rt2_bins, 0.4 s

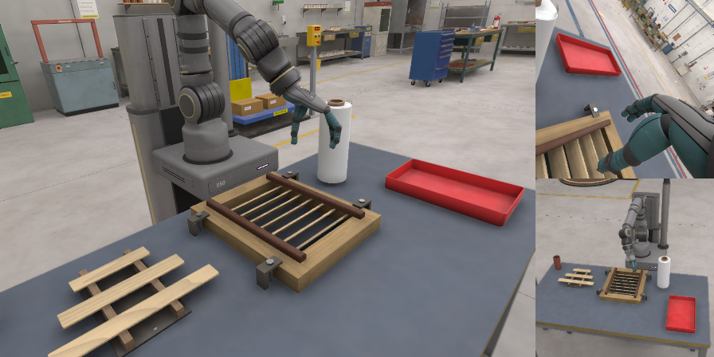R 449 10 189, 0 0 -100, 88 47 0, 67, tips 13 1 105, 20 80 106, 6 81 105. Base. Camera 859 -496 420, -66 61 -44, 69 72 -3

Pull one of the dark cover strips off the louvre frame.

0 120 136 105 128 128 187 25 128 128 128 128 128 128 128 128 128 128 128 128
